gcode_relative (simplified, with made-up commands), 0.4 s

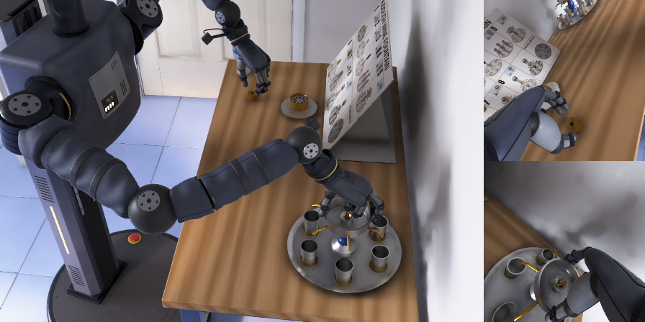R 706 -48 123, 0 -5 -100, 95 30 -1, 94, tips 15 -10 124, 23 99 125, 6 99 125, -10 43 56, -22 42 51. L 303 412 47, 0 0 -100, -92 39 0, 41, tips 15 -19 124, 24 -75 125, 7 -75 125, -10 -40 66, -21 -39 60. Base. Camera 853 -927 1086, -30 67 -68, 93 37 -4

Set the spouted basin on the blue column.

T1 G91 G1 X-0.5 Y-0.8 Z-1.0 A0.0 B0.0 C0.0 S91.9
T1 M100 (thumb) -0.1 -32.2 -3.1
T1 M100 (index) 0.5 16.1 -2.1
T1 M100 (middle) 0.5 16.0 0.7
T2 G91 G1 X-0.5 Y0.6 Z-18.6 A0.0 B0.0 C0.0 S31.5
T2 M100 (thumb) -0.1 -4.3 0.0
T2 M100 (index) -0.2 5.0 0.7
T2 M100 (middle) 0.0 5.2 -0.1
